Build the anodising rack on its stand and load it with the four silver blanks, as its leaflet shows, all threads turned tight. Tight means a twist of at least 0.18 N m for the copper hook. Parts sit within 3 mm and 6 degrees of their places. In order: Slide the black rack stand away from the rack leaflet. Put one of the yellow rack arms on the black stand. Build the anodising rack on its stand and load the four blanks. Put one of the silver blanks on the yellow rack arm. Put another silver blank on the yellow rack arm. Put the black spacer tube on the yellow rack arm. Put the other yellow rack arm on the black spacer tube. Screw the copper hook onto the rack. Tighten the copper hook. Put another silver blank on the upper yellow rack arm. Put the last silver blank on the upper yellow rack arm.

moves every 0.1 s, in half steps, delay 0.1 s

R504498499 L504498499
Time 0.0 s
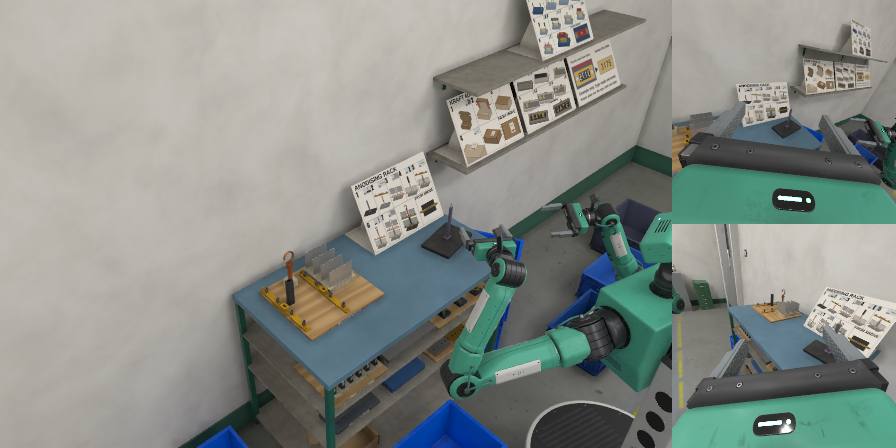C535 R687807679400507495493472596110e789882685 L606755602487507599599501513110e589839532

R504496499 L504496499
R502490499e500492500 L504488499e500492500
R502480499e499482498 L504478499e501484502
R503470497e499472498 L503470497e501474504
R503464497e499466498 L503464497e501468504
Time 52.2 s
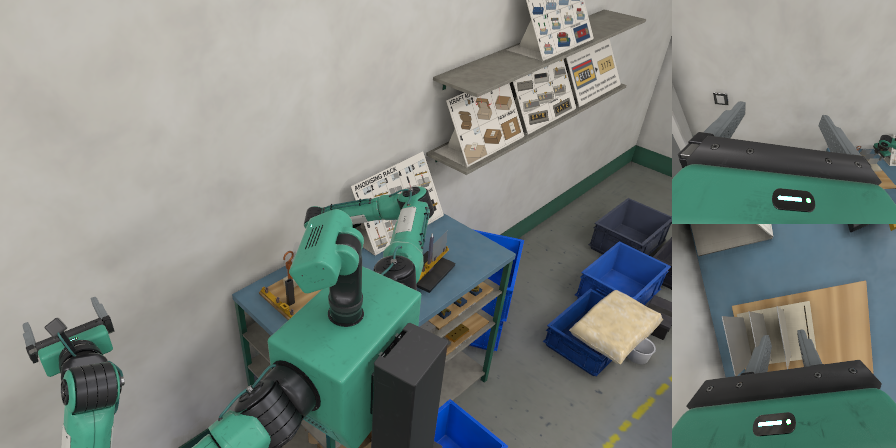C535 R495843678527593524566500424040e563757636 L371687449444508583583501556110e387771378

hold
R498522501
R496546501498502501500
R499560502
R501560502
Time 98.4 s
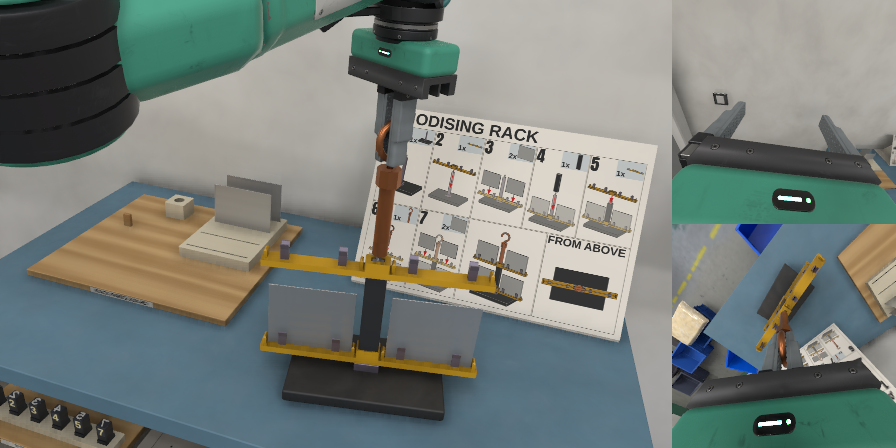C526 R519556398500600499438501578008e462517327 L203445455540508591592501460110e152530404

R497504497
R498502499500502500500
R500500500498508499500
R500500500500520500500
R500500500500556500500
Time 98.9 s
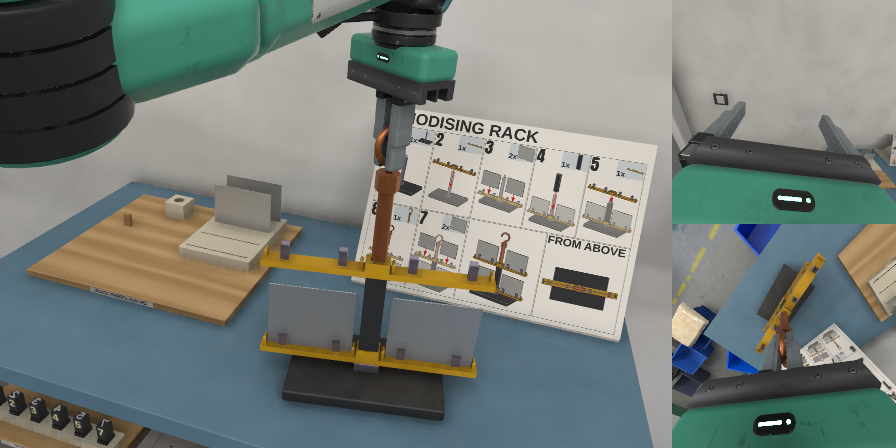C526 R519557398500600499439500579008e462517327 L203445454540508591592501460110e152530404

R498500499498590499500e501502503
R500500500498606499500
R501502498498608499510
R499500497498610499505e498506499
R499500497498610499500
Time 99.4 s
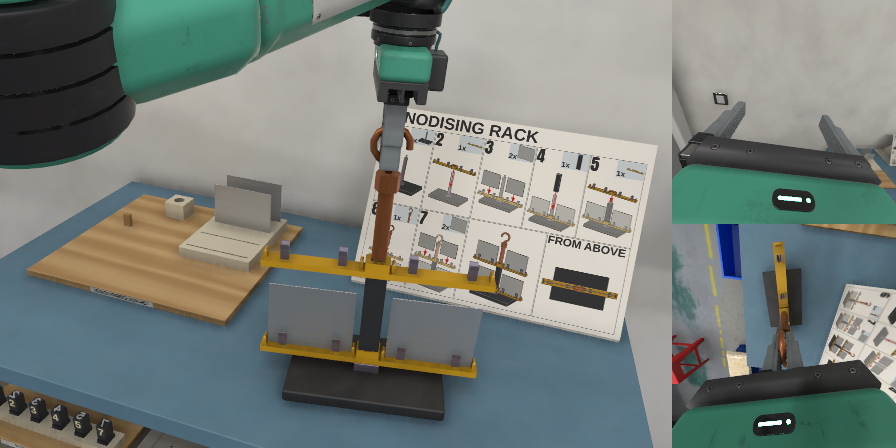C526 R519558398500600499511501599014e462517327 L203446455540508591592501460110e151530403

R499498497500610500500
R499498497501610498500e501504503
R499498497501610498500
R499498497500608500500
R499498497500608500500e503504505
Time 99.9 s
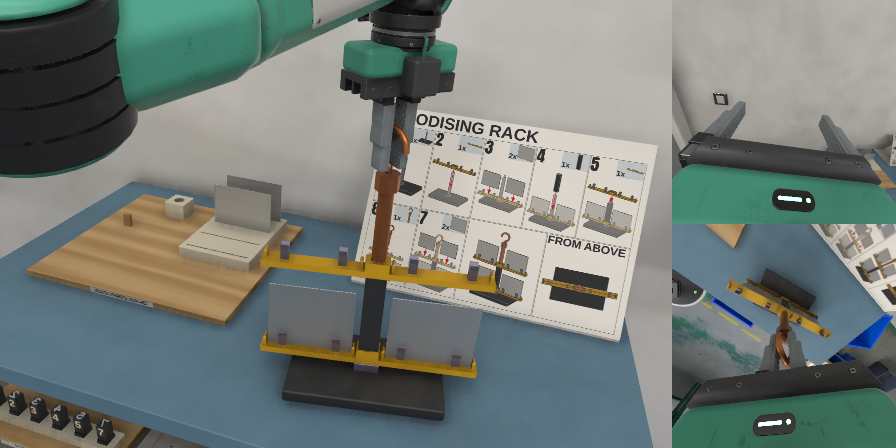C526 R519558398500600499590500544013e462518327 L203446455540508591592501460110e152530404

R499496497500602500500
R499496497501564498500
R499498497501524498500
R497498497500504500500
hold
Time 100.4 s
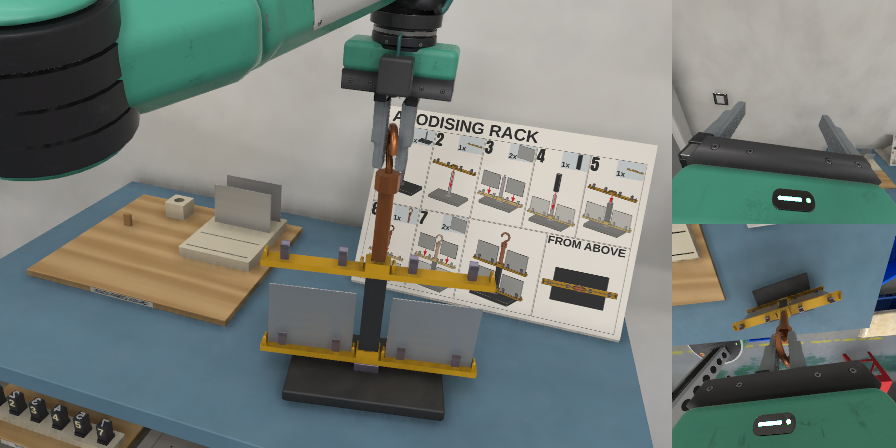C526 R519558398500600499598500478013e462519327 L203445455540508591592501460110e151530403

hold
R498498499500478500540
R498498499500454500540
R499496497500424500535e498504499
R499496497502400501500
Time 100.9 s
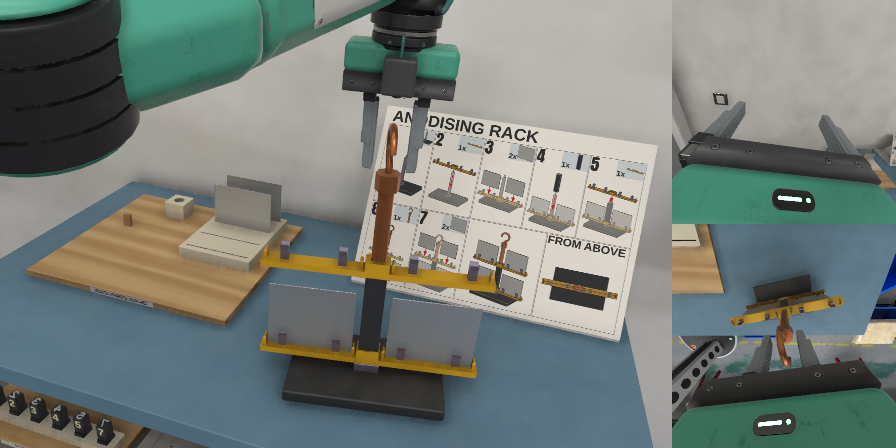C526 R519558398500600499600500493047e462518327 L203446455540508591592501460110e151530403

R499498497502388501500
R499500497500386500500
R499498497500386500500e501502503
R498496499500386500500
R498496499500386500500
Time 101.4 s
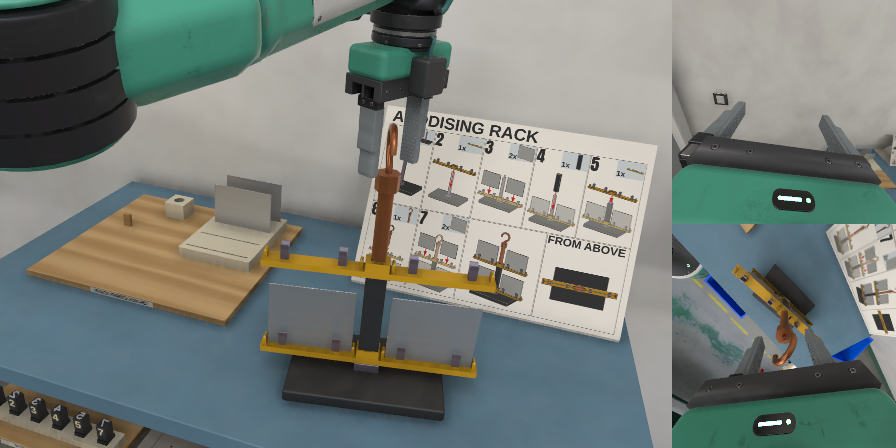C526 R519558398500600499561501579060e462518327 L203446455540508591592501460110e152530404

R499496497500388500500
R497498497499388502500e501498503
R499498497499386502500
R498498499500386500500
R499498497500386500500e500498500
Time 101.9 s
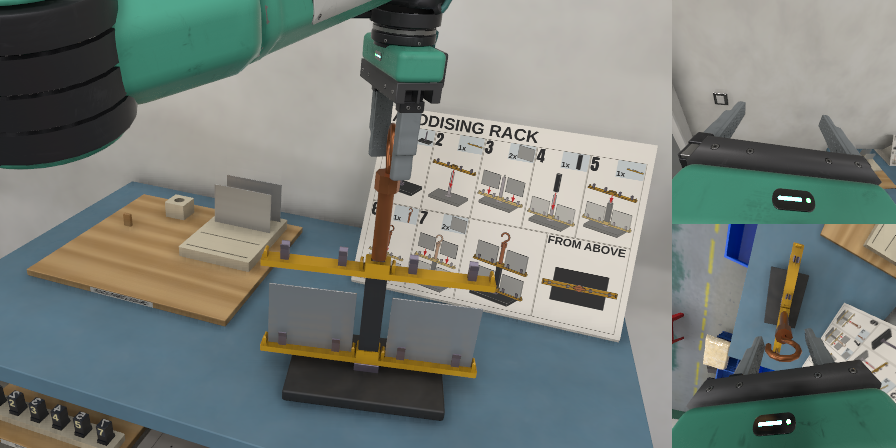C526 R519558398500600499472501596060e462517327 L203446455540508591592501460110e151530404

R499498497500386500500
R499498497502386501500
R499498497500386500500e500500500
R499496497500386500500
R498496499500386500500
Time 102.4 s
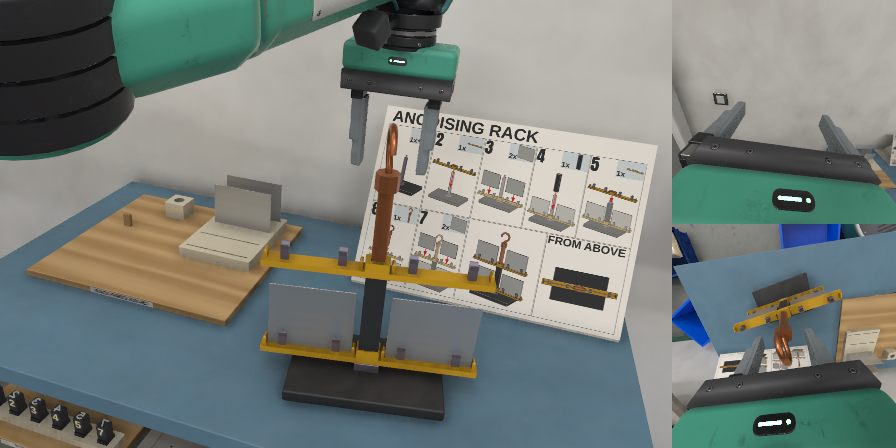C526 R519558398500600499403500524060e462516326 L203446455540508591592501460110e152530404

R499498497500386500500e500498500
R499498497500386500500
R499498497499386502500
R499498497500388500500e500498500
R498498499500386500500
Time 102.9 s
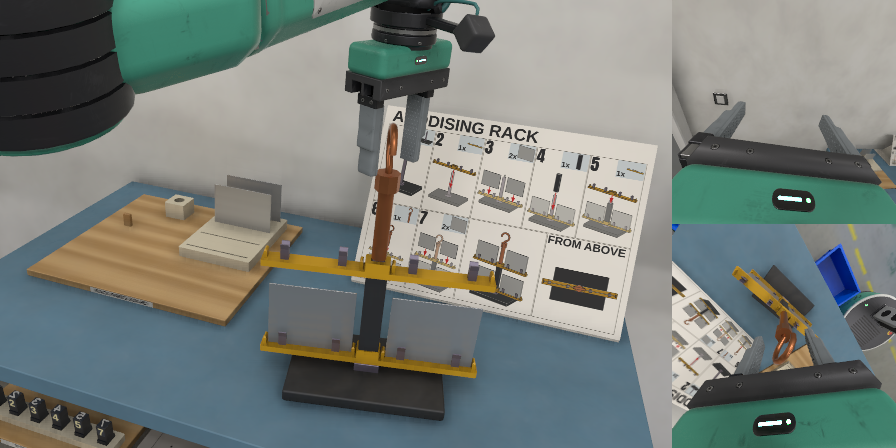C526 R519557398500600499438499421060e462515326 L203446455540508591592501460110e152530404

R499496497500386500500
R499496497500386500493e501500503
R499498497502386501500
R498498499502394501500
R499498497500432500500
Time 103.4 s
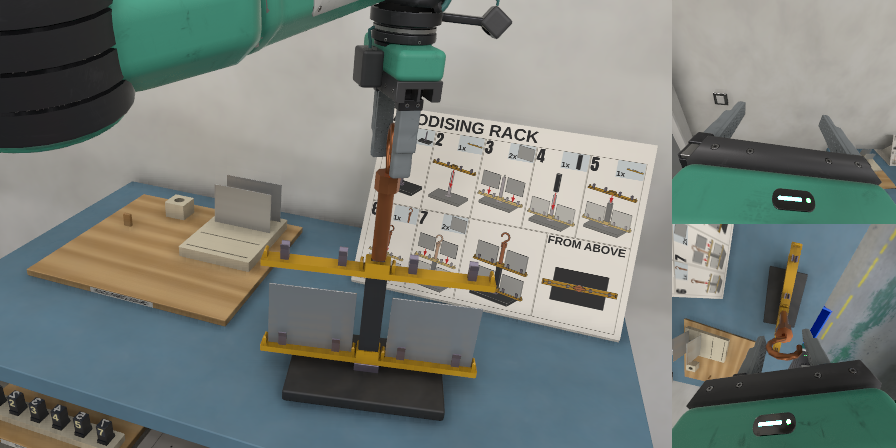C526 R519557398500600499537499407053e462515326 L203446455540508591592501460110e152530404

R499498497500474500500
hold
R499498497500500500460
hold
hold
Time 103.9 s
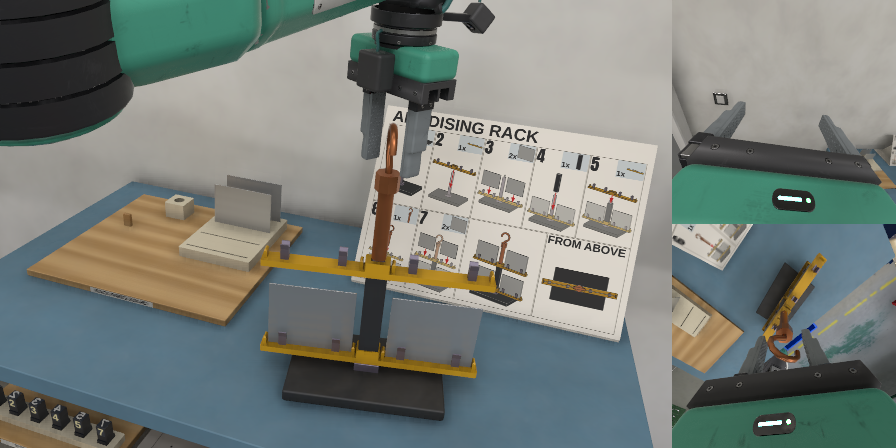C526 R519557398500600499563499423041e462514326 L203446455540508591592501460110e152530404

hold
R496498499500508500500
R498498499500546500500e498506499
R499498497500586500500
R496498499500606500500
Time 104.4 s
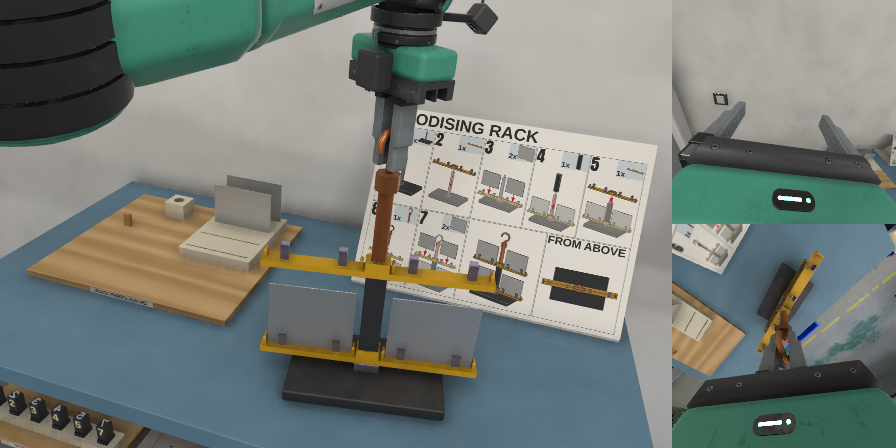C526 R519557398500600499552499415014e462514326 L203445455540508591592501460110e152530404

R496498499499608497497e501504503
R498498499499608497500
R498496499500610500500
R498496499500610500500e498504499
R499498497500610500500
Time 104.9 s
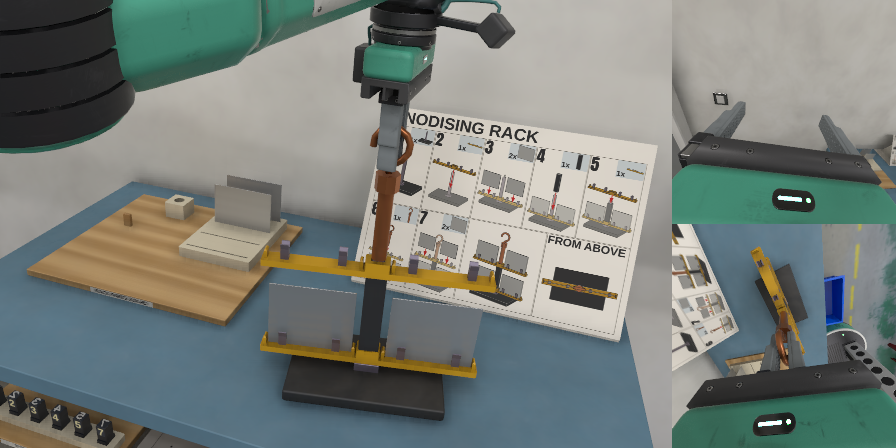C526 R519558398500600499458499409011e462515326 L203446455540508591592501460110e151530404

R499498497501610498500
R499498497500610500500e501502503
R499498497500610500500
R499498497500610500500e499508502
R497498497500608500500
